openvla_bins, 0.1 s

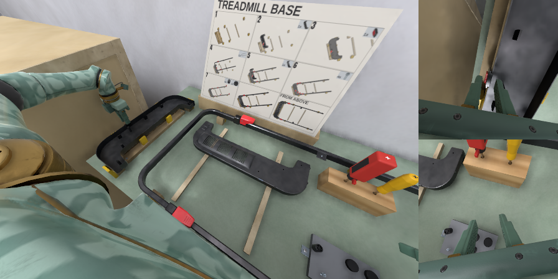R 473 250 313, 2 18 98, 100 2 -2, 40. L -413 -95 686, 0 64 76, 85 41 -34, 23. Base. Head 32 50. Camera 554, 0 -64 -77

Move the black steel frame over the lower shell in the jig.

128 128 128 128 128 128 93 133 127 125 131 129 127 53 128 128 128 128 128
